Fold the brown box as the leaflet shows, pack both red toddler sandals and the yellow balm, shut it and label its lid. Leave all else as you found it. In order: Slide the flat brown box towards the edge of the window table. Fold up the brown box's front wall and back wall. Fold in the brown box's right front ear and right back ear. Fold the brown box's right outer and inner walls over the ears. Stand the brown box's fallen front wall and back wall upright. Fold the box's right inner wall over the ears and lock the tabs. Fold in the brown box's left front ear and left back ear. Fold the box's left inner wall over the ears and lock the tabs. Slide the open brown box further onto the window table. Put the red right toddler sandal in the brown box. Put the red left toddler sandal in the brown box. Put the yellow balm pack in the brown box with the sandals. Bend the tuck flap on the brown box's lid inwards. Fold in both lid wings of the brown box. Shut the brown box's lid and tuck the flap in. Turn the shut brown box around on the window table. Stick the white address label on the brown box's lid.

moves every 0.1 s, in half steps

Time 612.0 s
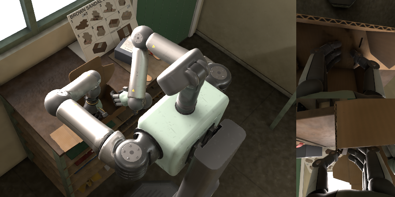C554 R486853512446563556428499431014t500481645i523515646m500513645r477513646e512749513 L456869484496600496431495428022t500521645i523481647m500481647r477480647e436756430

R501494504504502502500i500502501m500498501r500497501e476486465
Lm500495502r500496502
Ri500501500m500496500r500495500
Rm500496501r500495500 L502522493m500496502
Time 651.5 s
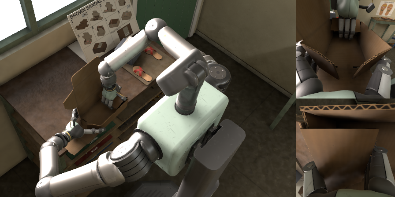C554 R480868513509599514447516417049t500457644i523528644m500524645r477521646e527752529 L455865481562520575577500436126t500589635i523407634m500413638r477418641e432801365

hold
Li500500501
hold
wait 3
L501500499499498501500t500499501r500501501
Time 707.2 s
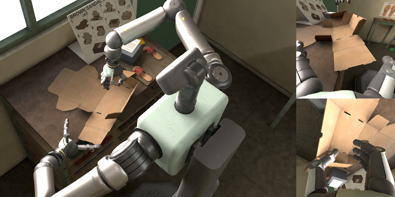C554 R482829511501600500400501496035t500473644i523527646m500526646r477526646e545729537 L449861457556521581582500443126t500601626i523400630m500400630r477400630e434794342

R541482492500548500500i500499501e527488508
R541484492500546500500t500497501e529496511
R541484495500548500500e529500511
R534486496499538499500e521502508
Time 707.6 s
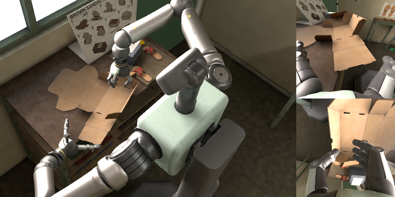C554 R490826510501600500405501532035t500473645i523526647m500526647r477526646e552727539 L449861457556521581582500443126t500601626i523400630m500400630r477400630e434794342

R516492496499518499500i500500499e508500503
R504498499
hold
hold
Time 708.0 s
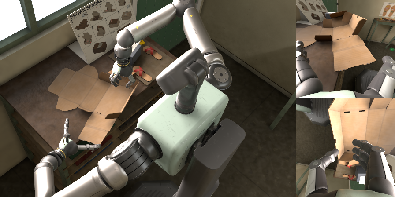C554 R492825509502600499408502539035t500473645i523526646m500526647r477526646e554727540 L449861458556521581582500443126t500601626i523400630m500400630r477400630e434794342

hold
hold
R506500500
hold
hold
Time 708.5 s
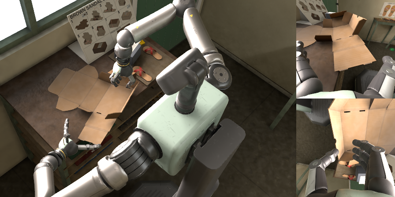C554 R493825510502600499408502539035t500473645i523526646m500526647r477526646e554727540 L449861458556521581582500443126t500601626i523400630m500400630r477400630e434794342

hold
R522516494506500513500t500503500i500497500m500497500r500497500
R539532486512500525500i500499500m500499500r500499500
R548536481511500530500t500507498i500497499m500496499r500497499
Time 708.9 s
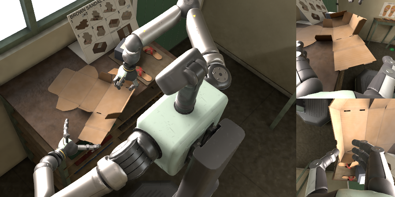C554 R497829508490599505409489539032t500475645i523524646m500524647r477524646e559730542 L449861457556521581582500443126t500601626i523400630m500400630r477400630e434794342

R546534482511500530500t500501500i500499500m500499500r500499500
R545536481513500529500t500503499i500499500m500498500r500498500
R538536482511500527500t500499501i500501501m500500501r500500501
R519538491508500517500t500503501i500497501m500496501r500497501
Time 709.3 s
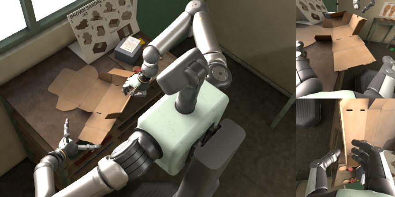C554 R505837504469594513413467537028t500477644i523524646m500523647r477523647e570738546 L449861457556521581582500443126t500601626i523400630m500400630r477400630e434794342

R499540501t500503501i500496500m500495500r500496500e494526503
R487542506t500504500i500495500m500494500r500495500
R485540508t500504500i500495500r500494500
R488540505t500501500i500499500m500499500r500499500
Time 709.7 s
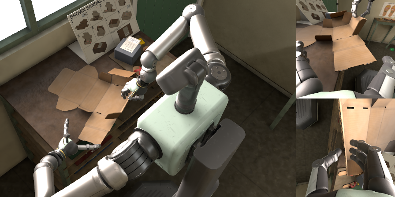C554 R503846506469594514414466537020t500480645i523519647m500517647r477519647e568744547 L449861458556521581582500443126t500601626i523400630m500400630r477400630e434794342

R490536504t500506498i500498499m500497499r500497499
R496522501t500501500i500499500m500499500r500498500
Rt500502500m500498500r500498500
R503500500t500505498i500497499m500497499r500497499
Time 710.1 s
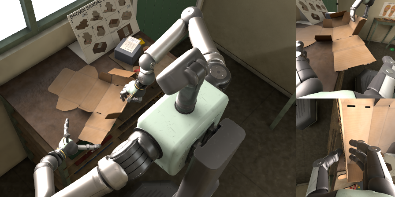C554 R501851506469594514414466537015t500483644i523518646m500516647r477516647e567748547 L449861458556521581582500443126t500601626i523400630m500400630r477400630e434794342

Rt500500501i500499500m500499500r500499500
Rt500503501i500496500m500496500r500496500
Rt500502502m500496501
Rt500504500i500496500m500495500r500496500
Rt500505500i500496500m500495500r500495500
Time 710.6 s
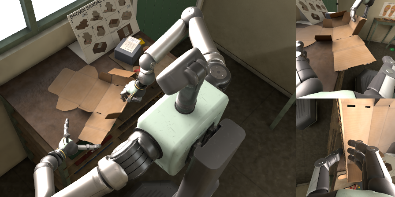C554 R501851506469594513414466537008t500486645i523514646m500511647r477512646e567748547 L449861458556521581582500443126t500601626i523400630m500400630r477400630e434794342

Rt500506499i500496500m500494499r500495500
Rt500505500i500496500m500495500r500495500
Rt500505500i500496500m500496500r500495500
Rt500499500i500496500m500500499r500498500
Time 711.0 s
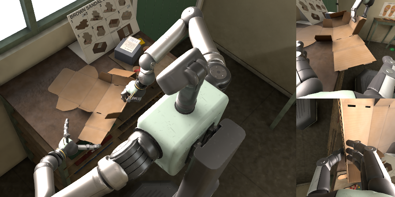C554 R501851506469594513414466537000t500490645i523510646m500508647r477508647e567748547 L449861458556521581582500443126t500601626i523400630m500400630r477400630e434794342

Ri500496500m500500499r500500499
Rt500502499i500498500m500498499r500498499
Rt500509497i500498499m500495499r500496499
Rt500514494i500496498m500492498r500493498
Rt500517492i500494497m500490496r500491497
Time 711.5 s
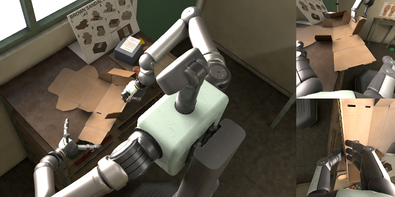C554 R501851506469594514414466537000t500491645i523507646m500507647r477507647e567748547 L449861458556521581582500443126t500601626i523400630m500400630r477400630e434794342

Rr500491496
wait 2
Ri500494497
R501498499
hold
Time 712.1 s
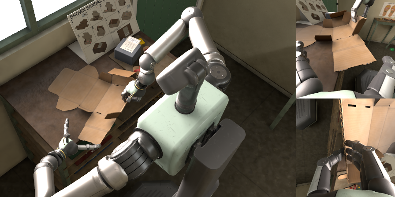C554 R501851506469594514414466537000t500491645i523507646m500507647r477507647e567748547 L449861458556521581582500443126t500601626i523400630m500400630r477400630e434794342

hold
R489498488500502500500 L503494500
R480498478500506500500 L503488500
R474498475500508500500 L501488499
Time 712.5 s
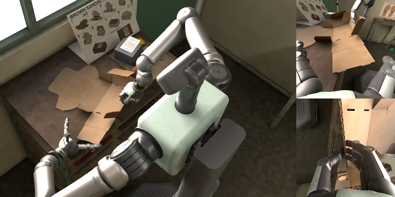C554 R498851503469594514415466540000t500491645i523507646m500507647r477507647e562748546 L449859458556521581582500443126t500601626i523400630m500400630r477400630e434794341

R476498476500508500500 L500488497
R478500476500508500500t500514493m500489495e445496485 L501486499
R477498475501508501500 L503486500
R473498479501506501500
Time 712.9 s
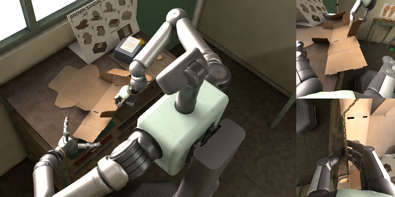C554 R492851498470594517417465544000t500491645i523507646m500507647r477507647e550748542 L449857458556521581582500443126t500601626i523400630m500400630r477400630e434792340

R471498483500506500500
R470498484500508500500e468522483 L503498500
R470500484500508500500e485564492
R470500484500506500500e498600491
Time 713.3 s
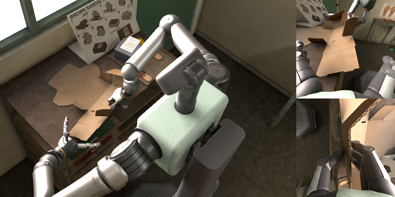C554 R484851494471594518420466549000t500491645i523507646m500507647r477507647e543754539 L449857457556521581582500443126t500601626i523400630m500400630r477400630e434792340

R472500487500506500500e501606486
R485500492e501566489
R497498497501502501500e500526494
hold
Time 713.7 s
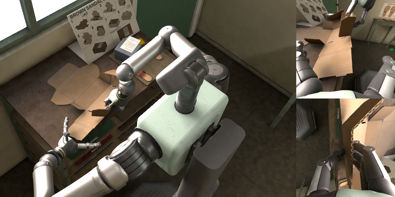C554 R481851493471594519421466551000t500491645i523508646m500507647r477507647e544769537 L449857458556521581582500443126t500601626i523400630m500400630r477400630e434792340

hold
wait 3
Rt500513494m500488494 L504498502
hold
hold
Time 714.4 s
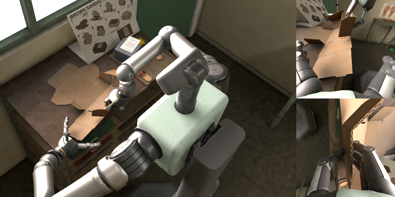C554 R481851493471594519421466551000t500491645i523508646m500507647r477506647e543769537 L449857458556521581582500443126t500601626i523400630m500400630r477400630e434792340

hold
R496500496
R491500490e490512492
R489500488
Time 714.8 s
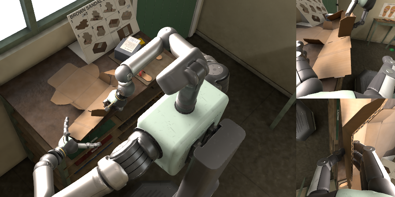C554 R480851492471594518421466551000t500491645i523508646m500506647r477506647e542770536 L449857458556521581582500443126t500601626i523400630m500400630r477400630e434792340

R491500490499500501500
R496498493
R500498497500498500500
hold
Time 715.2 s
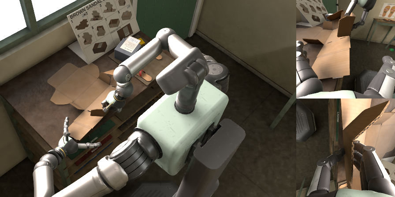C554 R478851491471594518421466550000t500491645i523508646m500506647r477506647e541771535 L449857458556521581582500443126t500601626i523400630m500400630r477400630e434792340

hold
Rt500510496i500495498m500491496r500495498
Rt500503499i500498500m500497499r500498500
Rt500499500i500501500m500501500r500501500
hold
Rt500500499i500501499r500501499
Rt500500499i500501500m500501500r500501500
Rt500498500i500503500m500503500r500503500
Rt500493499i500507500m500508499r500508500
Rt500489499i500510500m500510499r500511500
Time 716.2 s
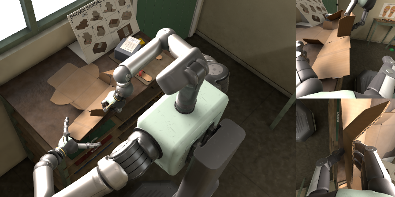C554 R478851491471594518421466550006t500487645i523512646m500510647r477510647e541771535 L449857458556521581582500443126t500601626i523400630m500400630r477400630e434792340

Rt500488500i500512500m500512500r500512500
Rt500488500i500513500m500512500r500512500
Rt500490500i500511500m500511500r500511500
Rt500493500i500507500
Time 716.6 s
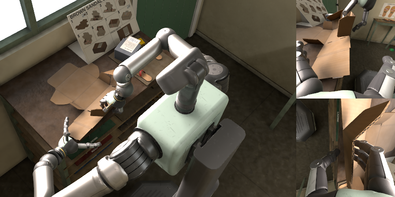C554 R478851491471594518421466550032t500475645i523525646m500524646r477524647e541771535 L449857458556521581582500443126t500601626i523400630m500400630r477400630e434792340

Ri500503500m500504500
hold
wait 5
R504496502
R508484503495490494500e511478512
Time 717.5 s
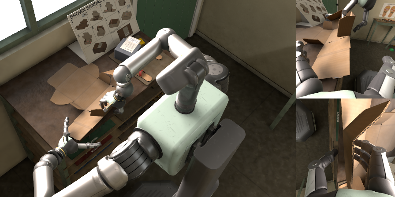C554 R478851491471594518421466550039t500471645i523528646m500528646r477528647e541771535 L449857458556521581582500443126t500601626i523400630m500400630r477400630e434792340

R510470505489478488500e519454521
R508464506488472487500e520444522
R511460506488470490500e523438519
R515438508490462495500e534416523
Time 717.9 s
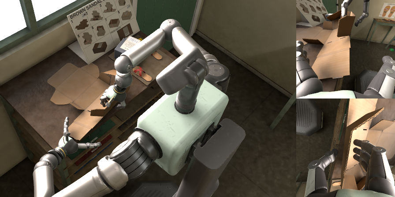C554 R480844492477597505409477536039t500471645i523528646m500528646r477528647e545759539 L449857458556521581582500443126t500601626i523400630m500400630r477400630e434792340

R518420508494452500500t500498500i500502500m500502500r500502500e540400520 L500496500t500502498i500498498m500497498r500498498
R511440515500446497500t500494500i500505500m500506500r500505500e528428510 L494486503496500496500
R496474520505444493500t500491500i500508500m500509500r500509500e506462500 L486476505493502490500
R490492525508442490500t500491500i500508500m500509500r500509500 L480474505492502485500i500497498
